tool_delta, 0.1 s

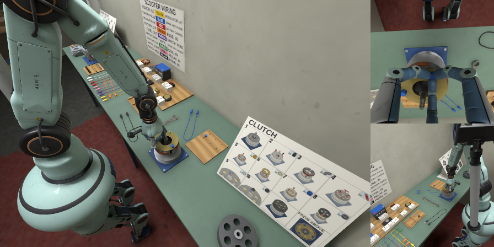R -144 621 469, 0 100 0, -10 0 100, 9, tips 0 -12 131, 10 6 131, -11 6 131. Base. Camera 736, -1 73 68, 100 2 0

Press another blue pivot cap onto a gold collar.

R500500500500500500491t500510494i486492489m514492490 B500500500
